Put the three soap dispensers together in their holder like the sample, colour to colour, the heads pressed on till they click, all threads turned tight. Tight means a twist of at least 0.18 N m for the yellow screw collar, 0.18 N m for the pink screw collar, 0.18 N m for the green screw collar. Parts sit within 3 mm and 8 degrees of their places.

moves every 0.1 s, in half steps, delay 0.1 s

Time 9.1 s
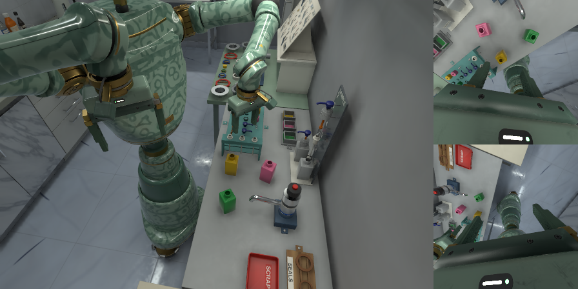C546 R455592344501600500407500464110e385552334 L520642402500600500415500447065e540568472

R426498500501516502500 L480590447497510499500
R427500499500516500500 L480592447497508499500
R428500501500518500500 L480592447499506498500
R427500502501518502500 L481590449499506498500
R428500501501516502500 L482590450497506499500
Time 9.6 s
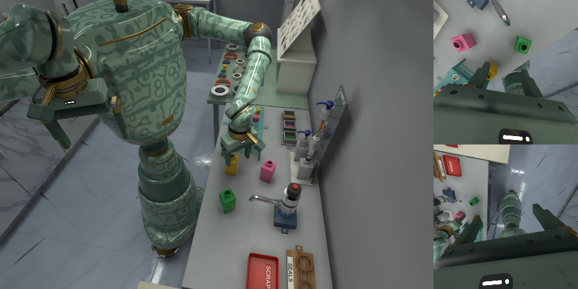C546 R435592343501600500402501480110e367559335 L515668387500600501411500454065e534586455

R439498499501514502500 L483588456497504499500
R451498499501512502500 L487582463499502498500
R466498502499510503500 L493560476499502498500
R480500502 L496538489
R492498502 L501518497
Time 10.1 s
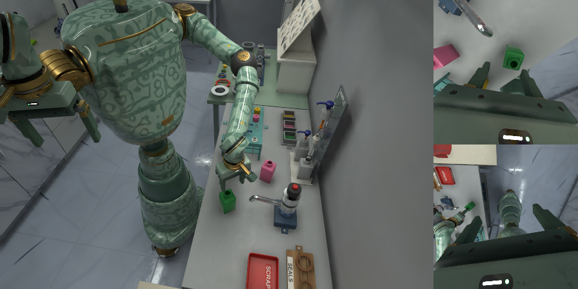C546 R421592343500600500400500492110e355568338 L511688377500600500410500457065e522604444

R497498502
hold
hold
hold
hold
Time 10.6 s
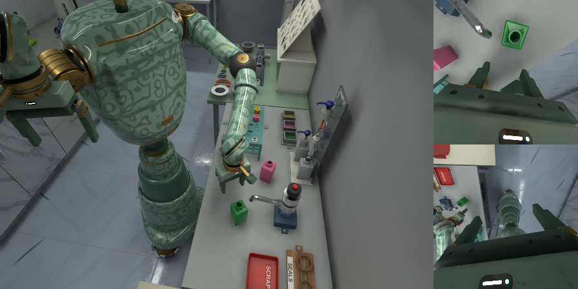C546 R420592343500600500400500492110e354568338 L511690377500600500410500457065e521606443

hold
L506504487
L511508472
L510508466
L510508466
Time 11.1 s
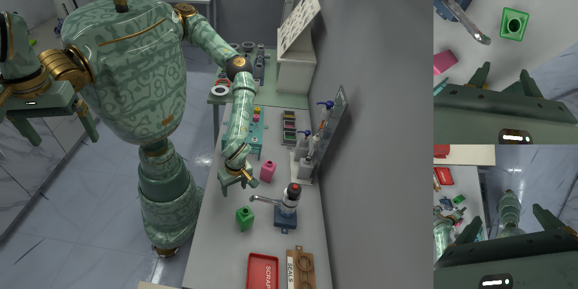C546 R420592343500600500400500492110e354568338 L512691374500600500410500457065e518607441

L512508469
L512508469
L513506467
L507504477
L500502493e443508478
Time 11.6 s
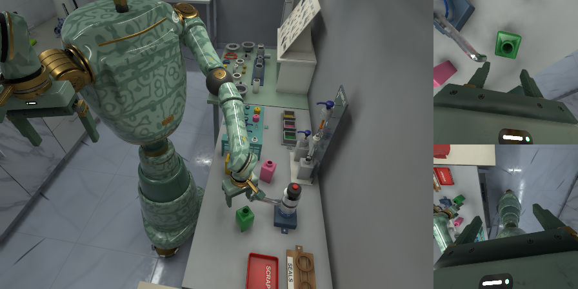C546 R420592343500600500400500492110e354568338 L516693364499600500410500457065e501613431

hold
hold
hold
L500492500e525496506
L498486501e541492510
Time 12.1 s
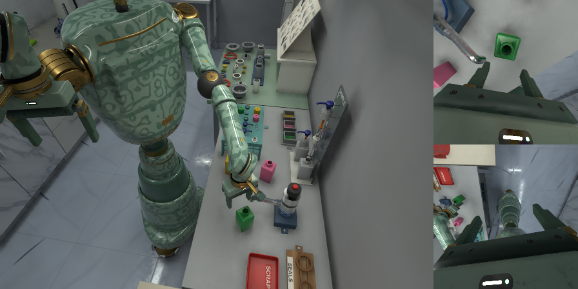C546 R420592343500600500400500492110e354568338 L516693364500600500410500457065e494614429

L501490502503500501500e510492501
L503490498501500502500e476494487
L504488491
L500492496497500499500
L498500501
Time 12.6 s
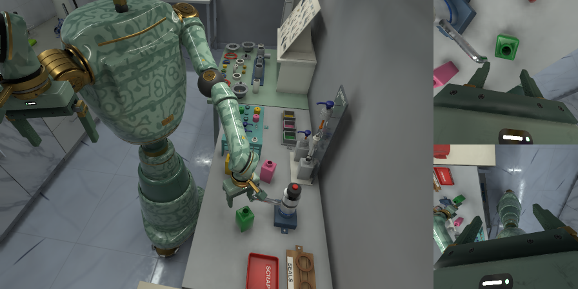C546 R420592343500600500400500492110e354568338 L516690363500600500410500457065e495612428

hold
hold
hold
hold
hold
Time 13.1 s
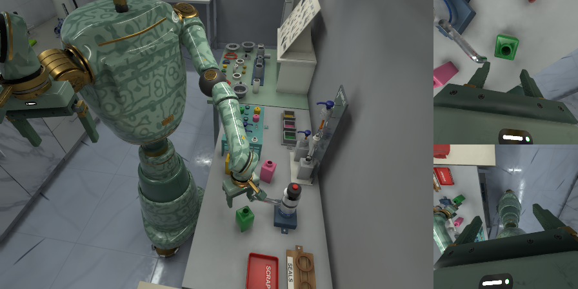C546 R420592343500600500400500492110e354568338 L516690363500600500410500457065e496612429

hold
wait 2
Le514496503 B500499500
L501500506 B501498500
L503500510 B502497500
L503498510 B503496500
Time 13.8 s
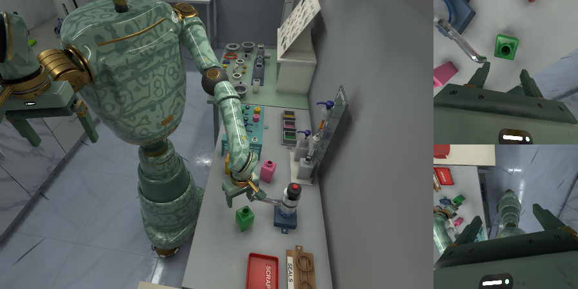C546 R420592343500600500400500492110e354568337 L516691363500600499410500457065e500611429

L503498512 B503494500
L502498515 B504492500
L500500519 B505492500
L503500521 B505491500
L505500525 B505490500
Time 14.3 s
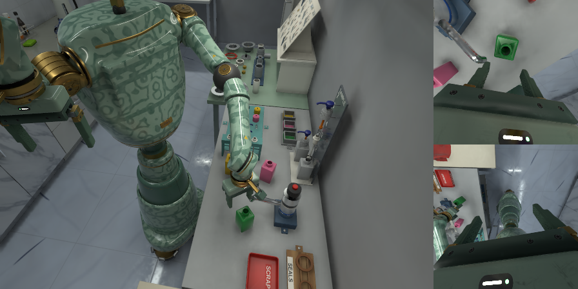C546 R419592338500600500400500492110e354568333 L516690363500600499410500457065e509607430

L504498526 B506489500
L504498526 B507488500
L505500527 B507487500
L506500529 B508486500
L505498532 B508486500
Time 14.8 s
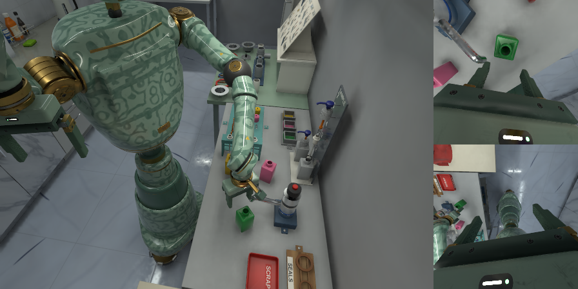C546 R418592331500600500400500492110e352568326 L516690363500600499410500457065e517604429

L503500533 B508486500
L505500532 B508486500
L505498532e522482517 B508486500
L505498532 B507486499
L504500530 B507486499
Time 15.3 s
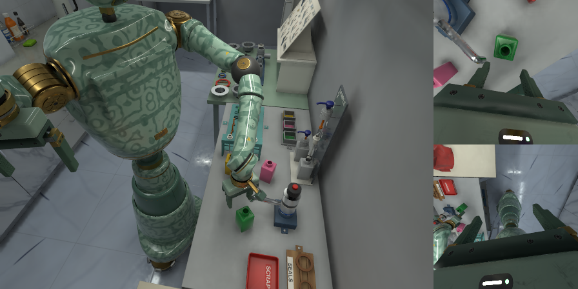C546 R417592323500600500400500492110e351568317 L516690363500600499410500457065e523599426

L504500530 B508487500
L504498530 B508487500
L505500527 B507487500
L504500526 B506488500
L501498525 B506489500
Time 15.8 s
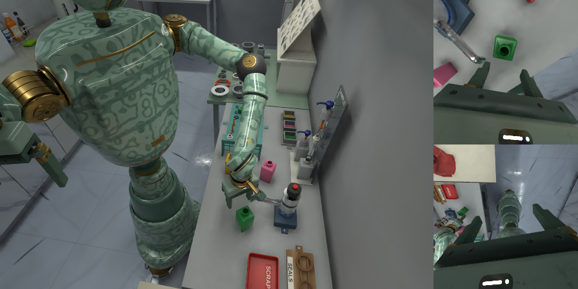C546 R415592314500600500400500492110e349568309 L516691362500600499410500457065e526597423

L503498524 B505490500
L505500520 B505491500
L504500519 B505492500
L502500515 B504494500
L502500511 B503495500
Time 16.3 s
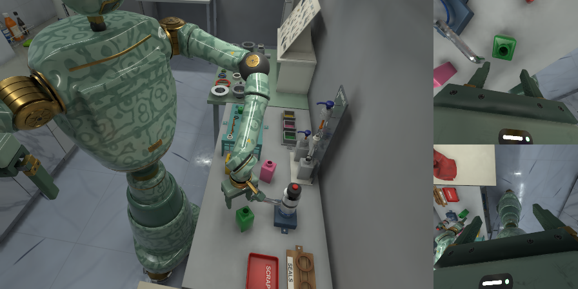C546 R414592309500600500400500492110e348568303 L516690362500600499410500457065e528595421

L500498512 B502496500
B501497500
L499500503
hold
hold
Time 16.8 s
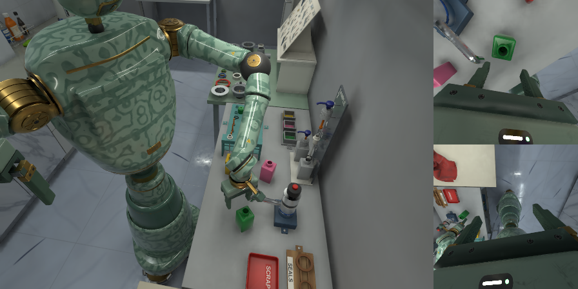C546 R413592306500600500400500492110e347568301 L515690362500600499410500457065e529594421

hold
hold
hold
L504498495
L513496490500498500500
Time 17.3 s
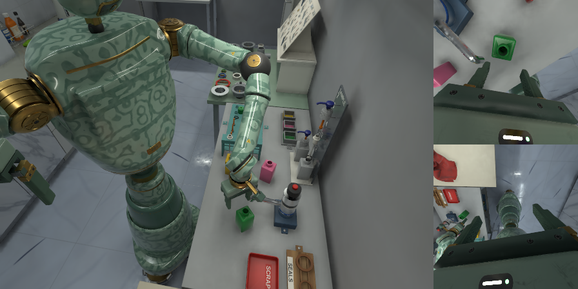C546 R413592306500600500400500492110e348568301 L516691362500600500410500457065e529595421

L522496482
L525498476500496500500
L521502480
L513504487
L507502496
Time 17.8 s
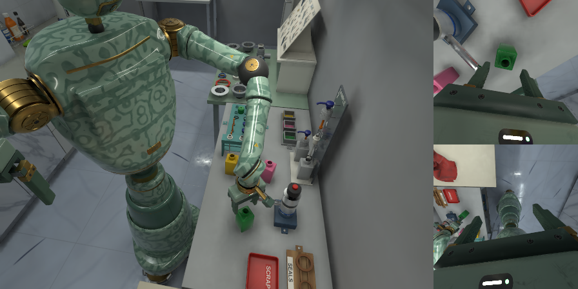C546 R413592306500600500400500492110e348568301 L521691357500600500411500455065e527597419

hold
hold
L500500500
L500502500
L500512500
L502524499
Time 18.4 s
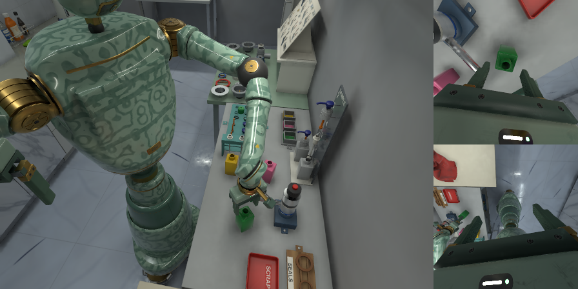C546 R413592306500600500400500492110e348568301 L522691356500600500411500455065e527598418

L502542499
L500554500
L498548501
L498534501
L500518500
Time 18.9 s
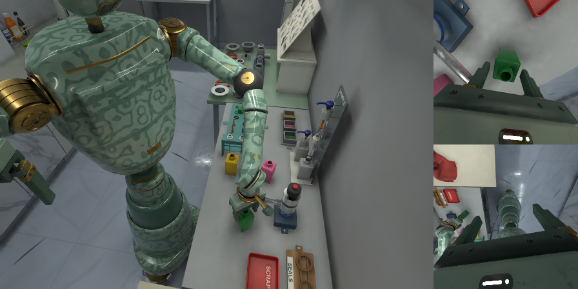C546 R413592306500600500400500492110e348568301 L522702356500600500411500455065e524607417

L500506500
hold
hold
L500498500502500499479
hold
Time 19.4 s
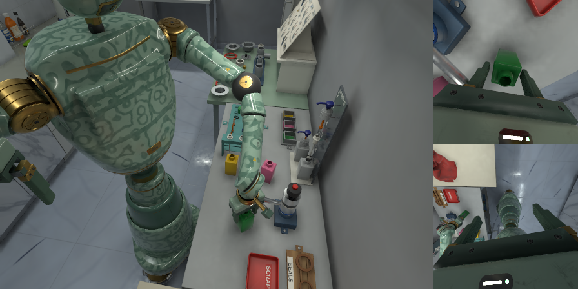C546 R413592306500600500400500492110e348568301 L522705356500600499411500455065e523609416

hold
hold
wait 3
L500488500
L498472501
L496452500e515458505
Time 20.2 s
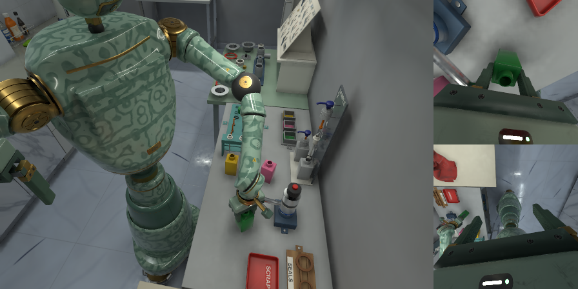C546 R413592306500600500400500492110e348568301 L522704356500600500411500455049e523608416

L488432500e517444506
L476420503e518436510
L463416504e513432506
L453424507e508436505
L448436510e503446501
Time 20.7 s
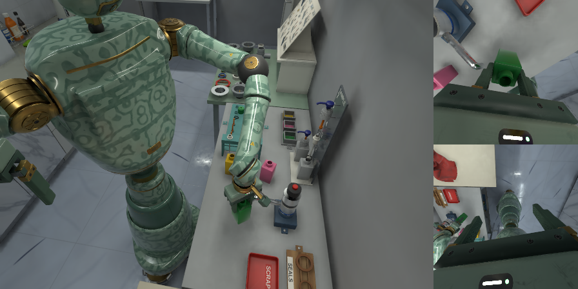C546 R413592306500600500400500492110e348568301 L517685356501600500411501455049e527593418

L452454510498500501500e500458500
L461470509
L474482506
L485492502
hold
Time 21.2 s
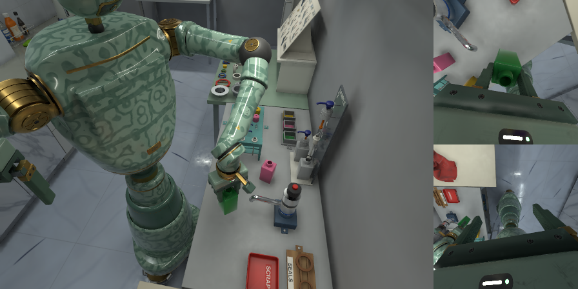C546 R413592306500600500400500492110e348568301 L506674359501600499411500455049e527582418

hold
hold
hold
L498498501 B497505500
B492512500
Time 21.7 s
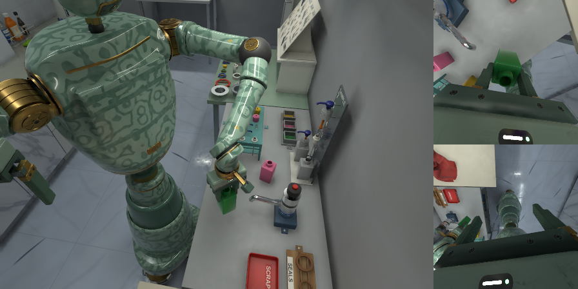C546 R413592306500600500400500492110e348568301 L505674359500600499411500455049e527582418

B486520501
B482528501
B478534501
B476536501
B475537501
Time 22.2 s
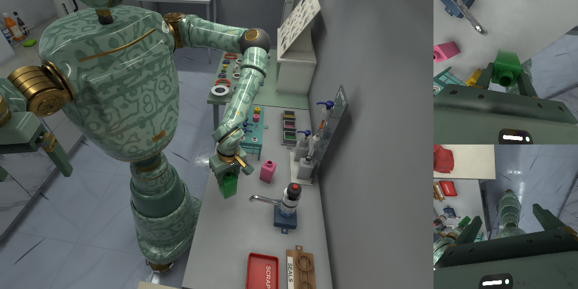C546 R416592323500600500400500492110e349568316 L507674376500600499411500455049e528582433

B476537500
B478534500
B481528501
B485521501
B491514500
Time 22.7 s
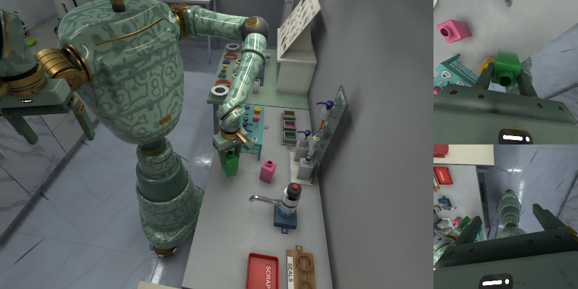C546 R418592344500600499400500492110e352568338 L509674397500600499411500454049e531582456

B496506500
hold
hold
hold
hold
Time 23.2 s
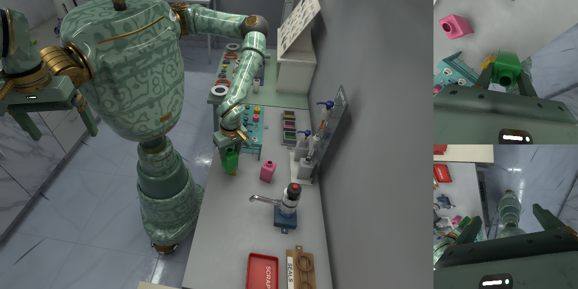C546 R418592347500600500400500492110e352568342 L509674400500600500411500454049e531582460

hold
hold
L500500500
hold
hold
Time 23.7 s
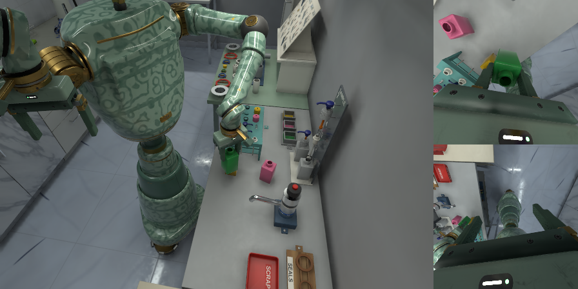C546 R418592348500600500400500492110e352568342 L509674401500600499411500454049e531582460

L511496510500502500500
L522494522
L542492540500506500500
L563490558500508500500
L573490568500510500500
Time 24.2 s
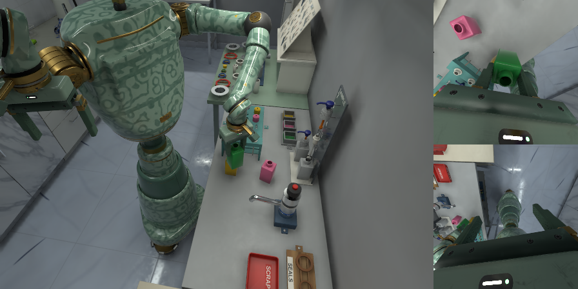C546 R418592348500600500400500492110e352568342 L516673407500600499409500457049e534581466

L578490572501514502500
L581492573503518501500
L580494571502520499500
L578496572502522499500
L579498574500522500500
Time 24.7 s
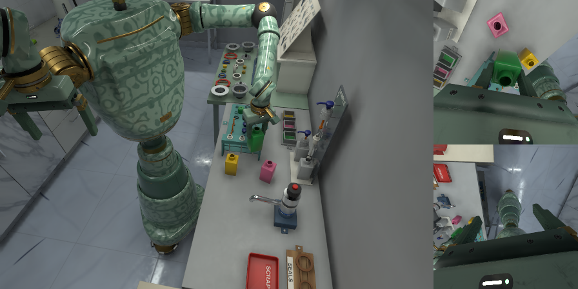C546 R418592348500600500400500492110e352568342 L538671427500600499404500472049e542581489

L581502573500522500500e505506571
L581504573502522499500
L580506571502522499500
L577510570500524500500
L577516570500522500500
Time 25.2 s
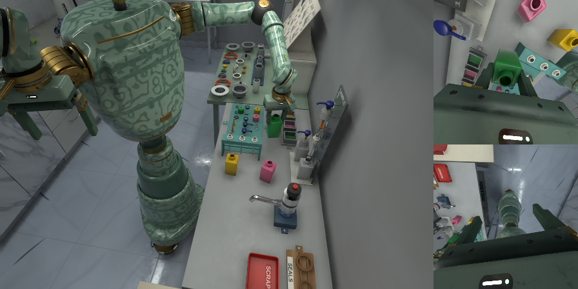C546 R418592348500600500400500492110e352568342 L561672447500600499400500494049e543584509

L577524570502520499500
L576534569502518499500
L570544563500516500500
L557558552499514498500e500536496
L540566536499510498500e500534481
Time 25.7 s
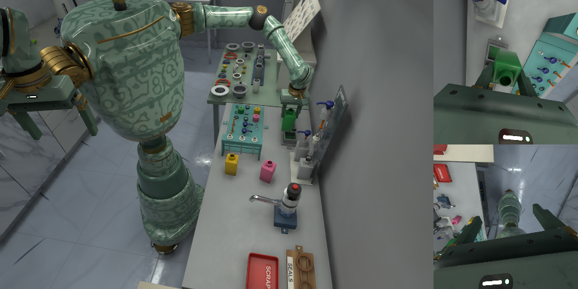C546 R418592348500600500400500492110e352568342 L582682465499600499401499511049e542592517

L523556519501506497500e499532479
L508538505501504497500
L501518497
hold
hold
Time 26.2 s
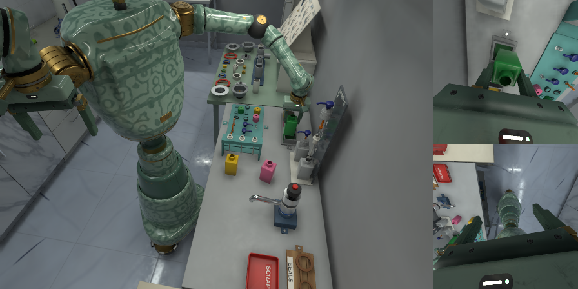C546 R418592348500600500400500492110e352568342 L586693469501600500401501516049e542599513

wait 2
L503502498
L506506494
L508506493
L509506492500502500500
L508506493
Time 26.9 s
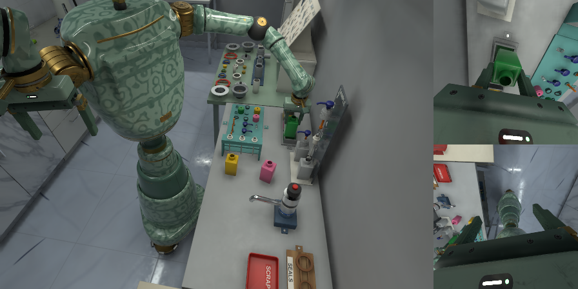C546 R418592348500600500400500492110e352568342 L587694468500600500401501516049e542601511

L506510494
L505522497
L502536499
L500534500
L500524500
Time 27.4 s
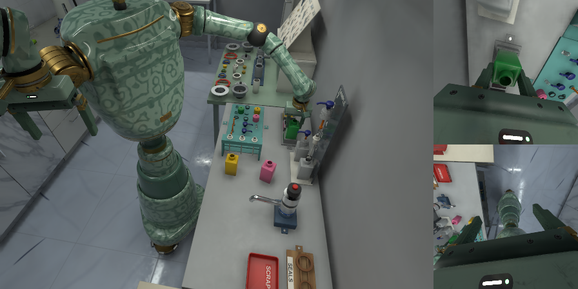C546 R418592348500600500400500492110e352568342 L589700467500600500401500517049e541606506

L498512501
hold
hold
hold
L500500500501500502517
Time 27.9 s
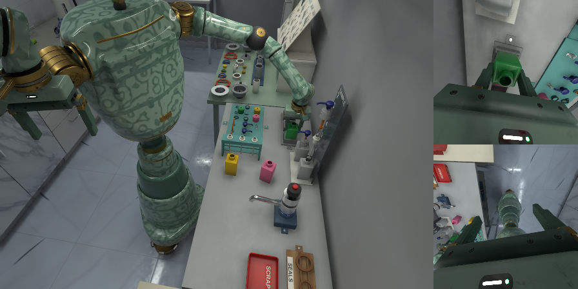C546 R418592348500600500400500492110e352568342 L589703467501600499401501517049e541608505

hold
hold
hold
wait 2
L500486500
L500468500
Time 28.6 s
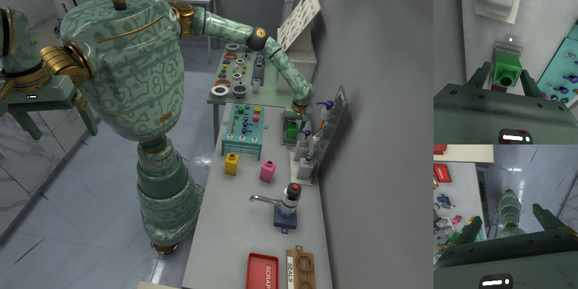C546 R418592348500600500400500492110e352568342 L589703467500600500401500517066e541608504

L499440503500494500500
L492422498500486500500e511442533
L462436479500474500500e508442525
L430462458500462500500
L417480443500456500500
